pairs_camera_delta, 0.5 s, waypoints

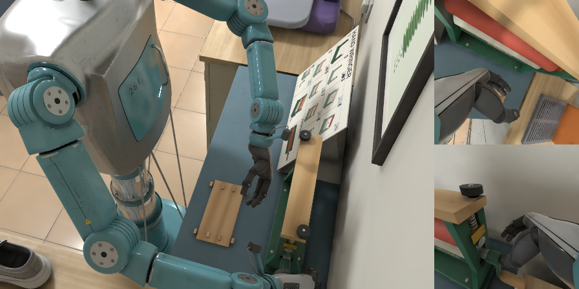R 188 301 1054, 17 -2 99, 96 21 -16, 36, tips 3 21 123, 24 72 126, 6 73 125. L 81 133 1140, -49 80 -35, -36 -55 -75, 44, tips 15 -17 124, 23 -76 125, 6 -77 125. Base. Camera 1145, 0 -60 -80

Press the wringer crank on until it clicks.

R: position x=-18 y=+16 z=-5 rotation rx=+0.9 ry=+0.5 rz=+0.3 grip=-1 thumb thumb_x=+31 thumb_y=+2 thumb_z=+1 index index_x=+0 index_y=+0 index_z=+0 middle middle_x=+0 middle_y=+0 middle_z=+1 | L: position x=+1 y=-2 z=+1 rotation rx=-0.1 ry=+0.0 rz=+0.0 grip=-1 thumb thumb_x=+0 thumb_y=+0 thumb_z=+0 index index_x=+0 index_y=+0 index_z=+0 middle middle_x=+1 middle_y=+0 middle_z=+0 | base forward=+0 left=+0 turn_left=+0.1
